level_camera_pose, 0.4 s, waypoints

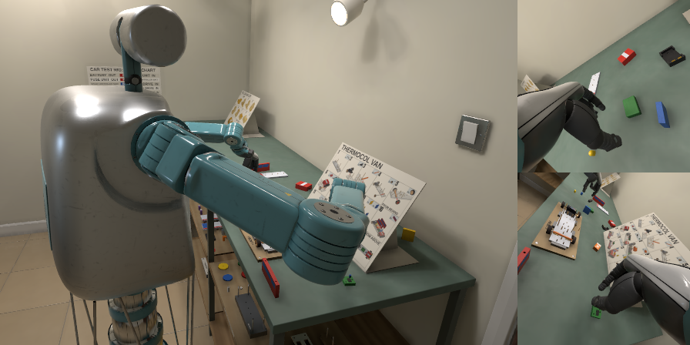R 203 488 772, 0 100 0, 19 0 98, 7, tips 15 31 125, 15 62 126, 6 44 74. L -20 513 1335, -4 100 2, -54 0 -84, 39, tips 15 -10 125, 15 -84 126, 7 -44 75. Base. Camera 600, 1 35 94, 100 -4 0
R551622443500600500519500598007t500500500i500500500m500500500 L495628584496600502446500416039t500500500i500500500m500500500 B500500500

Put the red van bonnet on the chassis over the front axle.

Rm500500499 L493633603500600500486500401039 B500501499
